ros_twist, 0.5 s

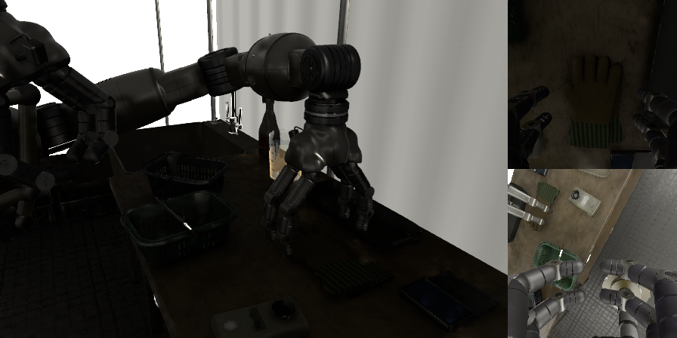R 499 30 269, 25 24 -94, -14 -95 -28, 25, tips 29 -25 210, 29 25 211, -29 25 211, -29 -25 211. L 809 357 71, 0 0 -100, 60 80 0, 172, tips 29 99 235, 29 -98 235, -29 -98 235, -29 98 235. Camera 988 -354 498, -39 84 -38, 91 42 0

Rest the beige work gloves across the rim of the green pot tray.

right_twist: {linear: {x: 0.000, y: 0.000, z: 0.000}, angular: {x: 0.00, y: 0.00, z: 0.00}}
right_gripper: {position: 0.025}
right_thumb: {thumb_x: 0.000, thumb_y: 0.000, thumb_z: 0.000}
right_index: {index_x: 0.000, index_y: 0.000, index_z: 0.000}
right_middle: {middle_x: 0.000, middle_y: 0.000, middle_z: 0.000}
right_ring: {ring_x: 0.000, ring_y: 0.000, ring_z: 0.000}
left_twist: {linear: {x: -0.001, y: 0.006, z: -0.077}, angular: {x: 0.00, y: -0.02, z: 0.00}}
left_gripper: {position: 0.172}
left_thumb: {thumb_x: 0.000, thumb_y: 0.000, thumb_z: 0.000}
left_index: {index_x: 0.000, index_y: 0.000, index_z: 0.000}
left_middle: {middle_x: 0.000, middle_y: 0.000, middle_z: 0.000}
left_ring: {ring_x: 0.000, ring_y: 0.000, ring_z: 0.000}
